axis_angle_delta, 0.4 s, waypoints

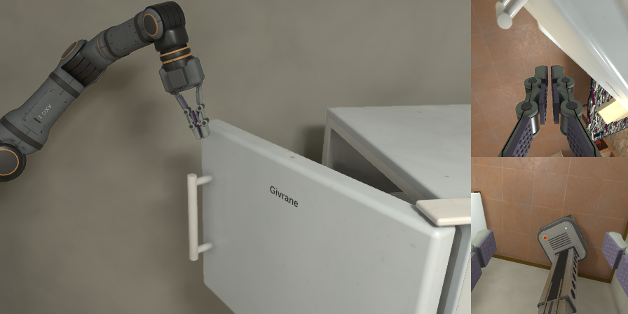R 391 -340 1434, 28 7 -96, -48 -85 -20, 106. L 414 566 1559, 23 22 -95, 61 73 31, 3. Camera 1184 131 1850, -77 52 -37, 56 83 2

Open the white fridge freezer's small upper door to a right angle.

right position: 0.0 0.0 0.0; rotation: -0.90 -0.02 0.43 0.1
left position: 1.0 5.2 4.5; rotation: -0.44 -0.87 0.21 21.6; gripper: 0.0
